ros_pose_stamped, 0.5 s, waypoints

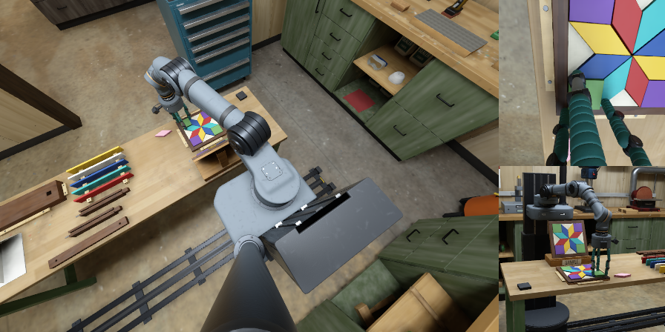R 683 153 38, 0 0 -100, -69 -73 1, 64. Base. Camera -12 140 839, 31 -19 -93, -52 -85 0
pose: {position: {x: 0.6826, y: 0.1529, z: 0.0383}, orientation: {x: 0.929, y: -0.371, z: -0.001, w: 0.003}}
gripper: {position: 0.0635}
base: {forward: 0.0000, left: 0.0000, turn_left: 0.000}

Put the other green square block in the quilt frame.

pose: {position: {x: 0.6832, y: 0.1538, z: 0.0369}, orientation: {x: 0.929, y: -0.371, z: -0.001, w: 0.003}}
gripper: {position: 0.0560}
